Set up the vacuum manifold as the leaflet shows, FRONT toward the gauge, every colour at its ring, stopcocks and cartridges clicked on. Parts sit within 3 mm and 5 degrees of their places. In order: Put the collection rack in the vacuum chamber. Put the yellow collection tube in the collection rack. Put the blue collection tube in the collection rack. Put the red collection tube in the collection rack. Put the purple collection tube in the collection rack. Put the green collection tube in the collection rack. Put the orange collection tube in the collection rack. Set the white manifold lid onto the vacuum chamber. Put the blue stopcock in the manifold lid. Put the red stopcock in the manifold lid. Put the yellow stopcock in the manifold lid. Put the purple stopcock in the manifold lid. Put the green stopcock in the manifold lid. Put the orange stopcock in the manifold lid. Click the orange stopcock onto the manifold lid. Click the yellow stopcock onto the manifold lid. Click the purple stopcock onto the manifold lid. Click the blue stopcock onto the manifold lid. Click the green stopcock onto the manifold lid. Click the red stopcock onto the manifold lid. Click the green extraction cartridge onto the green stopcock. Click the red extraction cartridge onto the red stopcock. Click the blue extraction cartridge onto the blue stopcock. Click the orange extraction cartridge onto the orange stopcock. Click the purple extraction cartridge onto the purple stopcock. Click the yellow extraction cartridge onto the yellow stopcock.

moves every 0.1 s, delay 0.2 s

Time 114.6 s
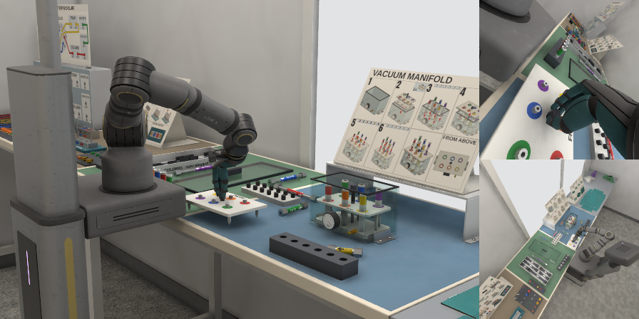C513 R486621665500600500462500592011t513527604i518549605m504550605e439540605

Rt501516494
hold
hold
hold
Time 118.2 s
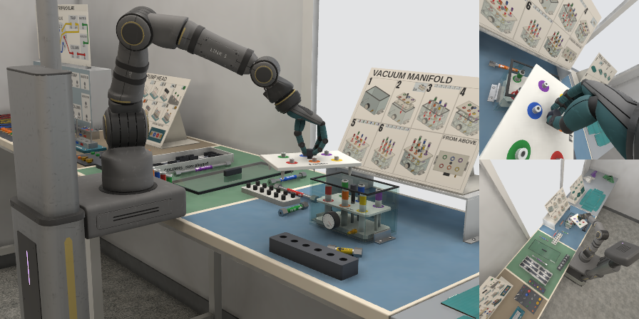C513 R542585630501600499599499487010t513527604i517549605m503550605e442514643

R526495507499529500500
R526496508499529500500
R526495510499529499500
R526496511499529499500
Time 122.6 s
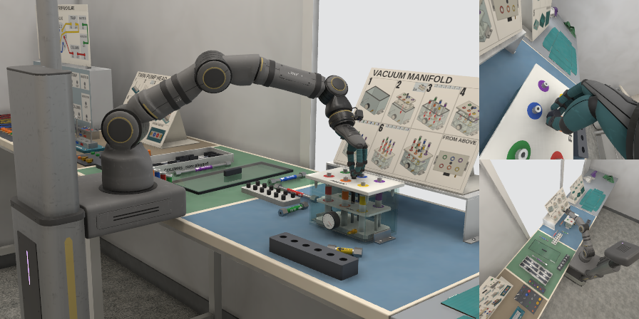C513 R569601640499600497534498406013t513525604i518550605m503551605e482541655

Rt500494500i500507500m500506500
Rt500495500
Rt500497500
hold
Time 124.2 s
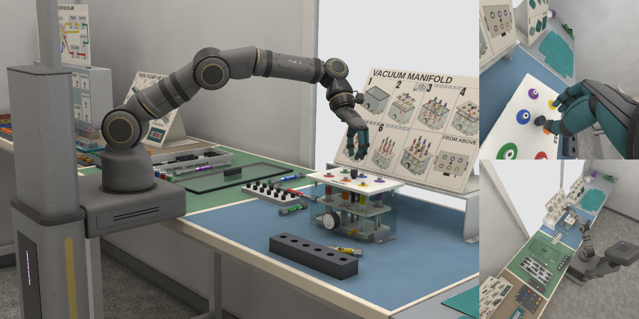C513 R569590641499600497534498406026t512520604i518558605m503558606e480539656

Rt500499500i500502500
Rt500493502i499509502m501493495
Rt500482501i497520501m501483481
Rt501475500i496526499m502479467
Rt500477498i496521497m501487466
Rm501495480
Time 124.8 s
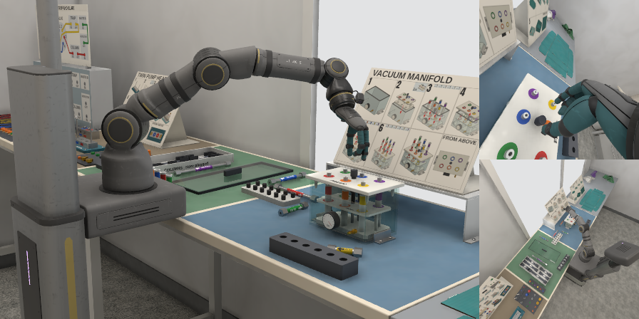C513 R569590641499600497534498406043t512504606i515577607m504541586e481539656

Rt500493498m500499492
Rm500500495
hold
hold
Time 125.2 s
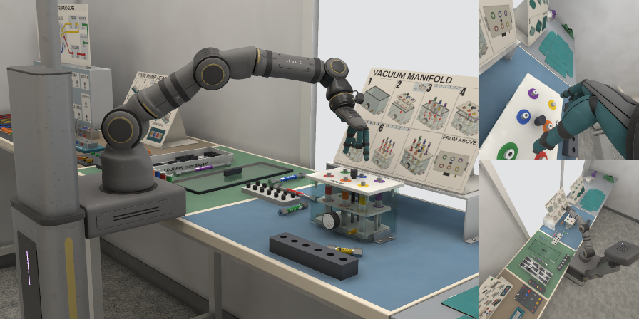C513 R569590641499600497534498406060t513490603i513587604m505536565e481539656

hold
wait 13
R495500509501497500500t500509501i500496501
R489501520501494500500t500515501i500490501
R479502536500490500500t500515501i500488501e480474502
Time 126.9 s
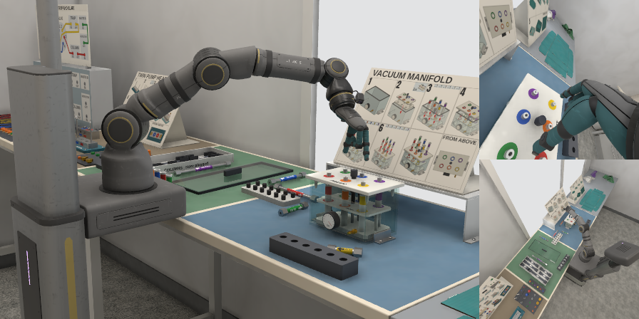C513 R569591641499600497535498406058t513491604i513586605m505536562e480539656

R471504550500486500500t500512500i500491499
R463505562500482500500t500513500i500492499
R458505568500479500500t500513500i500490500
R454506570501478500500t500512500i500488500
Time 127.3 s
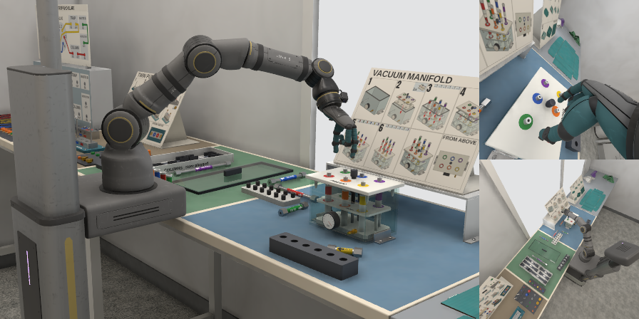C513 R561592656500600497548498413033t513509605i513572605m505536562e472529658

R452506570501478501500t500508500i500488500
R451507569501478501500t500502499i500496499e472482510
R450506568500478501500t500499500i500498500e474486509
R449506567500478501500t500499500i500498500e476488509
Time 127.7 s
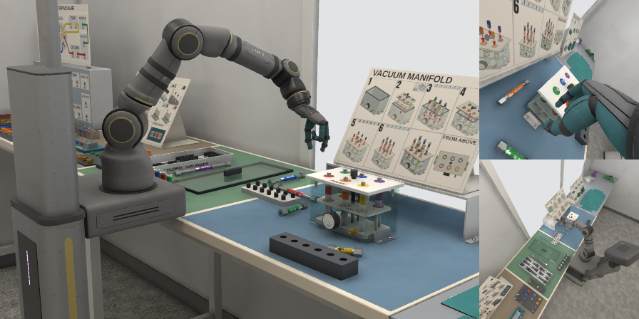C513 R545594681500600498570498428016t513520604i513560605m505536562e461520663

R447506566500477501500t501507499i501491499m500500499e477490510
R446507565501477501500t500501500i500498500m501500500e479491510
R445507563501477501500t500504499i500497499e482493510
R444506562501477501500t499499501i499503501m500500501e485495510
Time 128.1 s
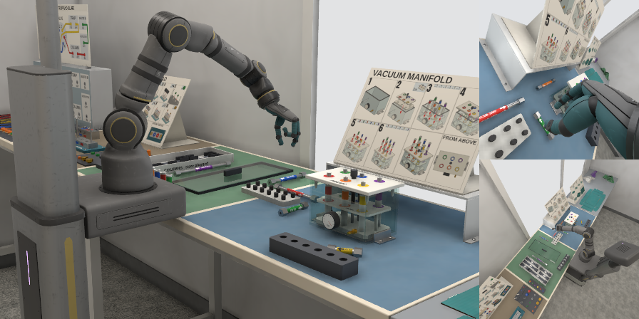C513 R528596704501600498586498450011t513522604i514555605m505536562e453517666

R442506561500477500500
R440507559500477500500
R439506558500477501500
R438506557501477501500
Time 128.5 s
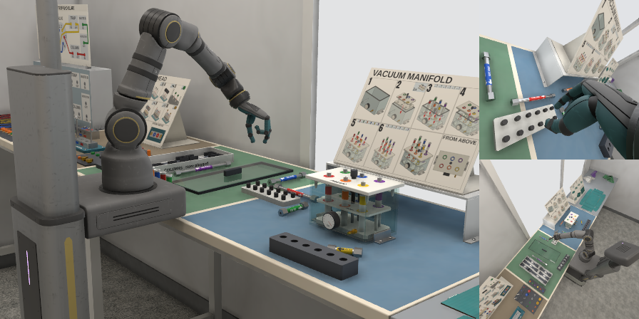C513 R508598726502600498597498475013t513521605i513558606m505536563e448515670

R437506555501476501500
R436507554501476501500e503506517
R435507552500476501500e506508520
R434506550500477501500e506510524
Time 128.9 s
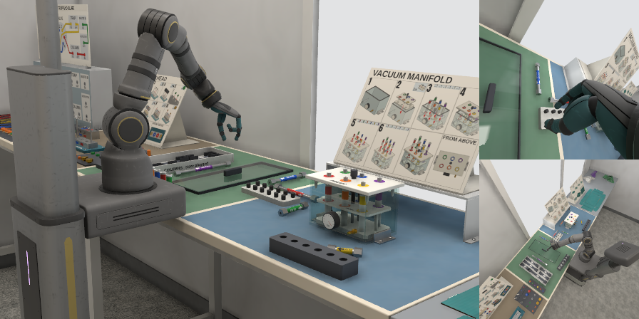C513 R487601746501600499600499503014t512521605i513558606m505536563e447516676

R432506549501477501500e503511527
R431506547501477501500e501513530
R429506546501476501500e499516532
R429506544501476500500e496518534
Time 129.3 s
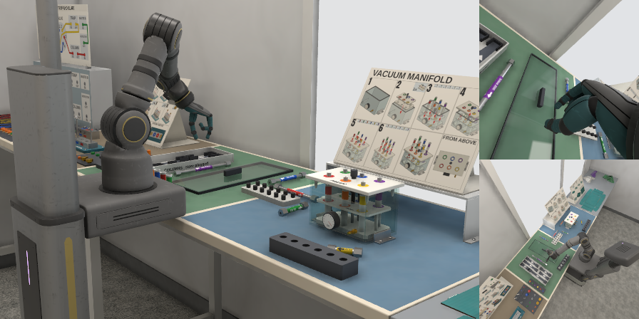C513 R464603764501600499595499530014t512521605i513558606m505536563e449520685

R428506542501476500500e493520535
R427506540501477501500
R426506539500477501500
R425506537500477501500
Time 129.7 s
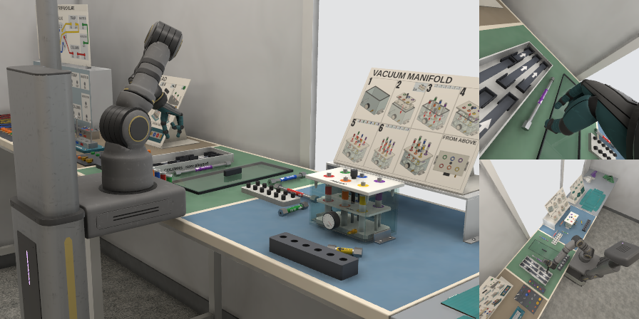C513 R439605780501600499583499556014t512521605i513558606m505536563e447527697

R424506535500477501500
R424506533501477501500e473529532
R423507531501477501500e470531530
R425509530501477501500e465534528
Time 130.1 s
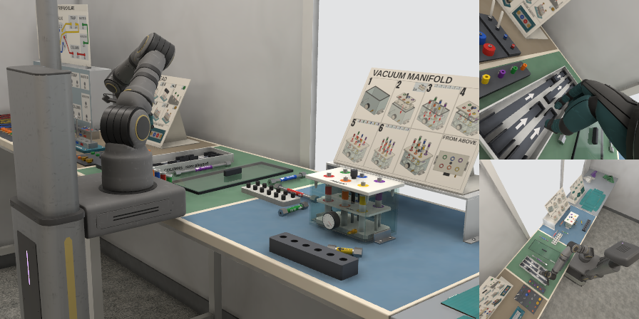C513 R413607793501600499565500576014t512521605i513558606m505536563e439536709

R428513527501479501500e462535524
R441523521501483500500e465535520
R458531514501488500500
R477532508501493500500
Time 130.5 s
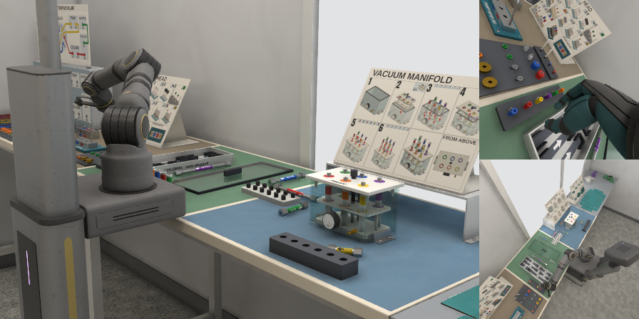C513 R388612803500600499544500590014t512521605i513558606m505536563e427548718

R490527504
R498517501
hold
hold
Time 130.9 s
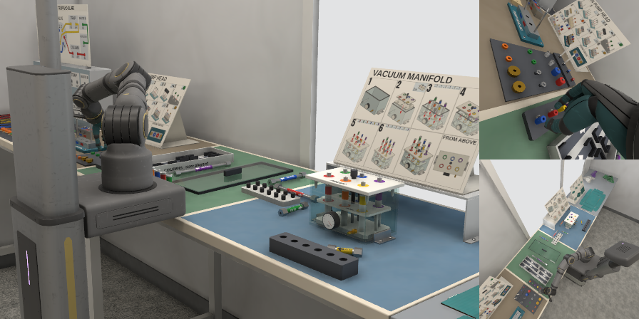C513 R382622805501600500539500592014t512521605i513558606m505536563e423554721

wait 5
R502499499
hold
hold
hold
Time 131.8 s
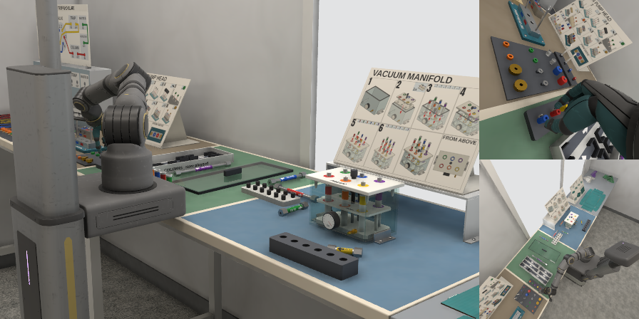C513 R382623805501600500539500592014t512521605i513558606m505536563e423554721

R502507500
R502515500
R502521499
R502521499
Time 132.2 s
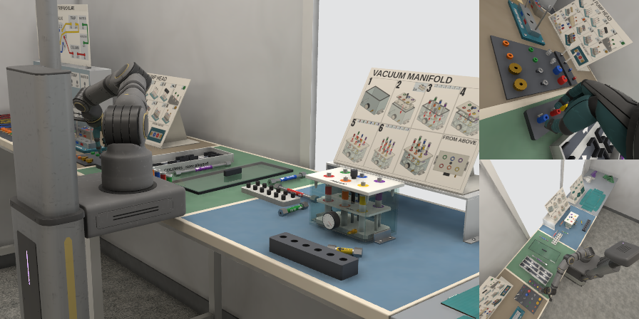C513 R383625805501600500539500592014t512521605i513558606m505536563e423555721

R502515499
hold
hold
Rt500505500i500495500
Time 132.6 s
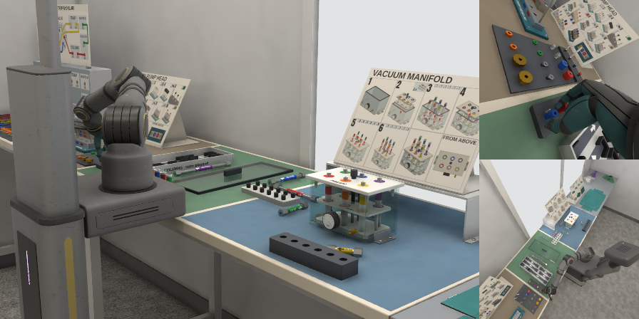C513 R383630805501600500539500592014t512521605i513558606m505536563e423557722

Rt500507500i500493500
Ri500493500
Rt500506499i501492499
Rt500506500i501492500
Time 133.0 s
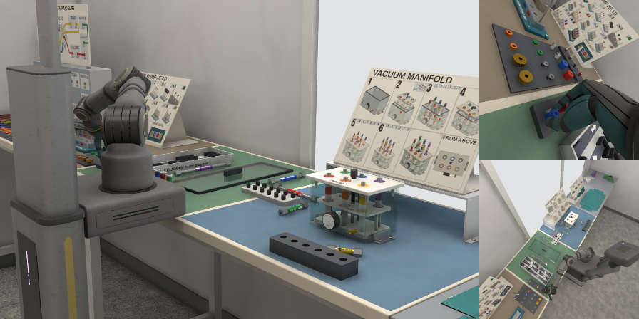C513 R383631805501600500539500592005t513527605i513552606m505536563e422557722

Rt500501499i500496499
Rt501505498i501494497m500500499
Rt501508497i502492496m500500497
R500498499
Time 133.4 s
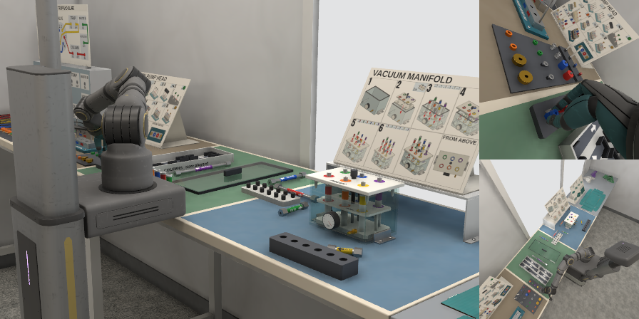C513 R383630805501600500539500592003t512527605i513548607m505536562e423557722

R500491499m500500497
R501483499t501507498m500500497
R501479500i500494498
R501480500
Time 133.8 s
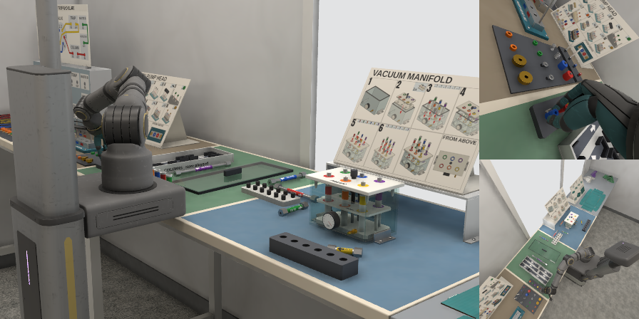C513 R383628805501600500539500592002t513528604i514549605m505536559e423556722

R501486500m500500497
hold
hold
hold
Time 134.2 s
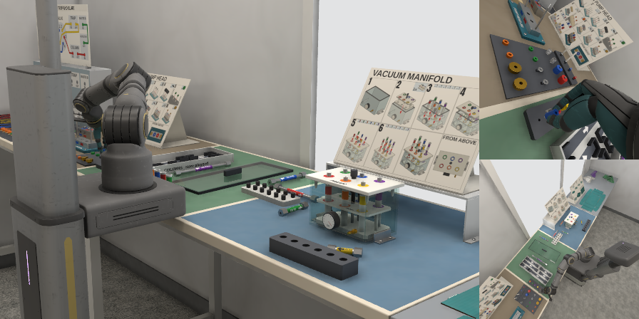C513 R383623805501600500539500592002t513528604i513549605m505537556e423554721

R502489499
R505478498e507492497
R517465495500502501500
R531459490500504500500
R549462484500507500500
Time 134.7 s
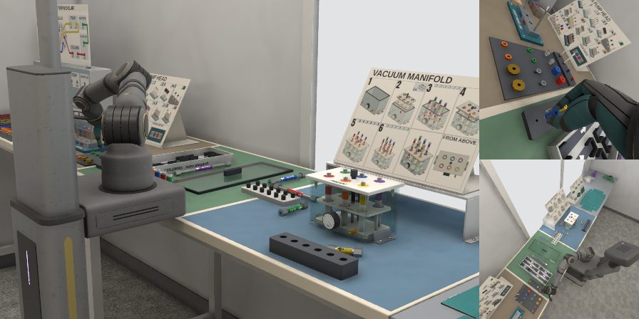C513 R384619805500600500539500592002t513528604i513549605m505537555e425551720

R563469478500509500500
R573479474499511500500e543464470
R578485471499512500500e541467466
R579490468499513500500e536470462
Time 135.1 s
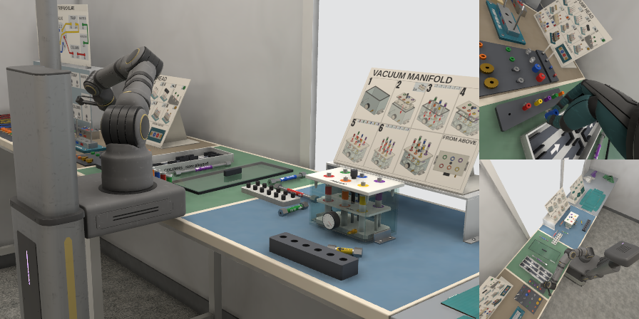C513 R400607799500600501546499589002t513528604i513549605m505537555e438538711

R579491467500513500500e530471459
R578492465499513500500e524473457
R577491463499513500500e518475456
R576492461499513500500e512476455
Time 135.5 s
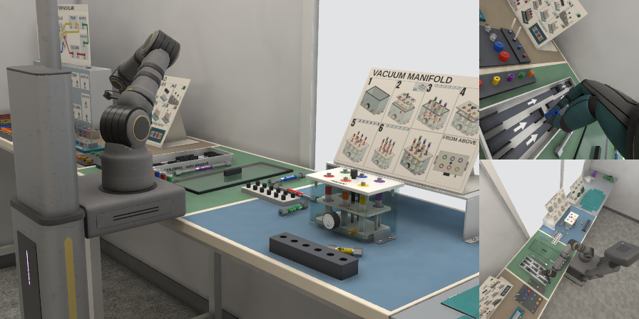C513 R427603788500600501559499581002t513528604i513549605m505537555e449528697

R575492460500512500500e506478455
R574492458500512500500e500480457
R573491457499513500500e495482459
R572491455499513500500e491485463
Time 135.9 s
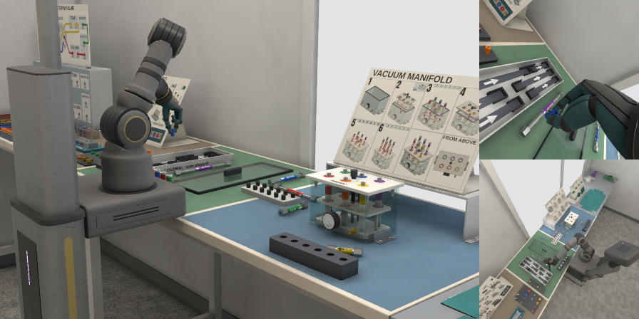C513 R452600774500600501570500572002t513528604i513549605m505537555e451520682

R571491454499513499500e488487467
R570491453500513499500
R569491451500513500500
R568491449500513500500
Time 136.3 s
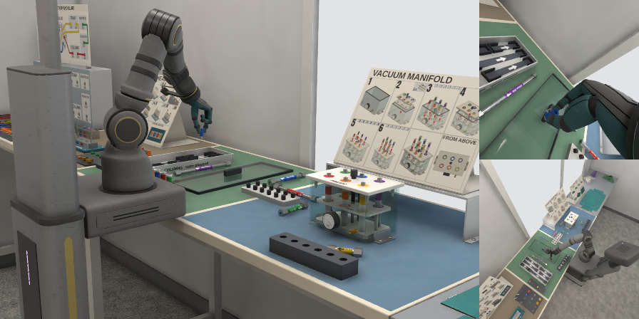C513 R476597759500600500580500560002t513528604i513549605m505537555e447515670

R567492448499513500500
R566491446499513499500e496497484
R564491445500512500500
R563491443500512500500
